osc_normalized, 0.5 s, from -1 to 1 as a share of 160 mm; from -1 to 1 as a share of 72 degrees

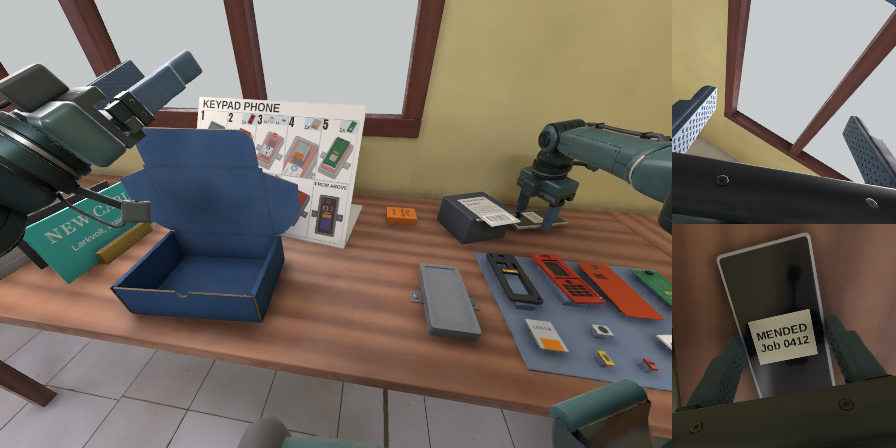R 489 -652 26, -3 -20 -98, -99 10 0, 69. L 464 95 355, 67 -62 41, 70 71 -7, 110. Base. Head -14 35. Camera 115 -22 370, 79 -20 -58, -25 -97 0

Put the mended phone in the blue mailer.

[0.000, 0.004, 0.242, 0.000, 0.000, 0.000, -0.09, 0.000, 0.000, 0.000, 0.000, 0.000, 0.000, -1.00, 0.000, 0.000, 0.000, 0.000, 0.000]
